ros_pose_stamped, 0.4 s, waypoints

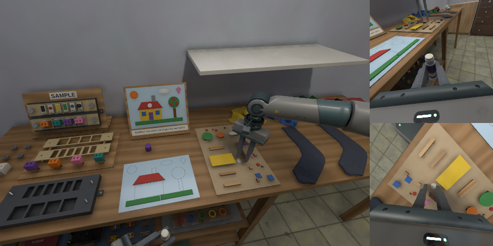R 528 -361 843, -8 3 -100, 84 54 -5, 28. L 320 1 775, 42 -80 -42, -88 -47 0, 27. Base. Head -12 39. Camera 138 -18 1403, 76 -16 -63, -21 -98 0
right_pose: {position: {x: 0.5281, y: -0.3610, z: 0.8427}, orientation: {x: -0.482, y: -0.875, z: 0.005, w: 0.046}}
right_gripper: {position: 0.0275}
left_pose: {position: {x: 0.3205, y: 0.0009, z: 0.7752}, orientation: {x: 0.723, y: -0.435, z: 0.460, w: 0.277}}
left_gripper: {position: 0.0267}
base: {forward: 0.0000, left: 0.0000, turn_left: 0.000}
head: {pan: -0.208, tilt: 0.680}

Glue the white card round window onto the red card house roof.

right_pose: {position: {x: 0.5318, y: -0.3580, z: 0.8421}, orientation: {x: -0.582, y: -0.813, z: -0.002, w: 0.002}}
left_pose: {position: {x: 0.3205, y: 0.0008, z: 0.7753}, orientation: {x: 0.723, y: -0.435, z: 0.460, w: 0.277}}
left_gripper: {position: 0.0003}
